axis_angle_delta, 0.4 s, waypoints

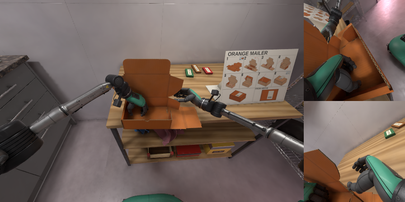R 604 -176 844, 14 96 -22, 99 -13 5, 45, tips 15 17 124, 21 77 125, 4 77 126, -13 77 122, -27 80 109. L 523 44 801, -1 16 -99, -6 99 16, 40, tips 15 -19 125, 21 -74 125, 4 -74 125, -12 -75 122, -28 -76 109. Base. Head -4 38. Camera 142 -6 1286, 70 -5 -72, -7 -100 1

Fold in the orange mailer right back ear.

right position: -2.5 3.4 -0.8; rotation: 0.59 0.38 0.72 0.3; gripper: 4.6; thumb: 0.0 -0.1 0.0; index: 0.0 0.0 0.0; middle: 0.0 -0.1 0.0; ring: 0.0 -0.1 0.0; little: 0.0 -0.1 0.0
left position: -0.1 0.2 -1.2; rotation: 0.99 0.11 0.08 1.4; gripper: 4.9; thumb: 0.0 -0.1 0.0; index: 0.0 -1.8 0.1; middle: -0.1 0.0 0.0; little: 0.0 0.0 0.0
